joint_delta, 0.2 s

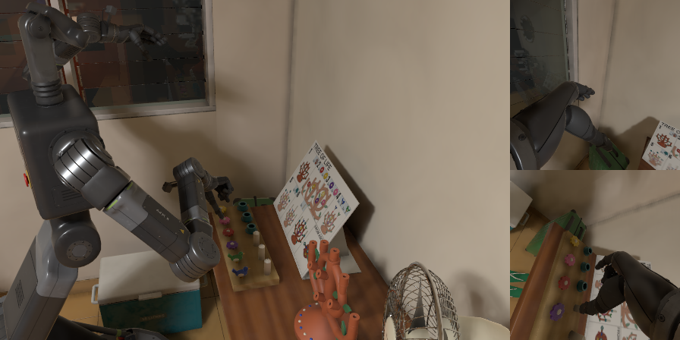R joints 37 27 -63 116 11 -77 10, 431 -49 141, 36 -30 -88, 64 77 0, 55, tips 15 -1 125, 16 94 126, 6 43 75, -10 40 66, -22 39 60. L joints 29 87 19 136 68 -79 96, 384 334 576, 65 -39 -66, -70 -64 -31, 96, tips 15 12 123, 21 -106 124, 4 -106 125, -13 -107 122, -28 -104 102. Torso joints 367. Base. Camera -118 -1155 971, 45 75 -49, 86 -51 1

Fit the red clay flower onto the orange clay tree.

R478505477440469578514486t500511500i500490500r500500500l500500500 L501503500499502502500500 T499 B500500500
